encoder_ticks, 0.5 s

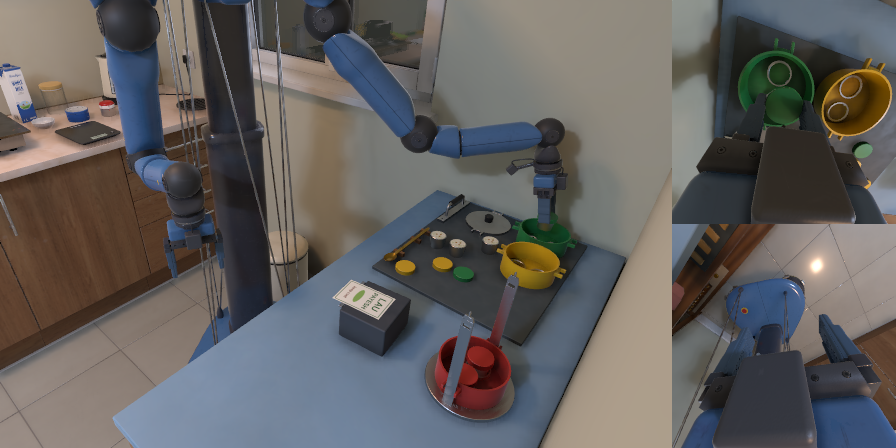R joints -13 -24 134 0 -109 13, 270 -170 79, 0 0 -100, 0 -100 0, 94. L joints 61 37 65 7 -89 -26, 405 737 119, 21 13 -97, 56 -83 1, 49. Torso joints 733. Base. Camera 1140 -186 716, -78 32 -53, 37 93 3
1895,1770,3572,2049,803,2202,94,2737,2466,2786,2126,1037,1752,49,733,0,0,2048

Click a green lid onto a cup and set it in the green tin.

1895,1770,3572,2048,803,2201,94,2730,2547,2638,2124,1110,1751,41,733,0,0,2048
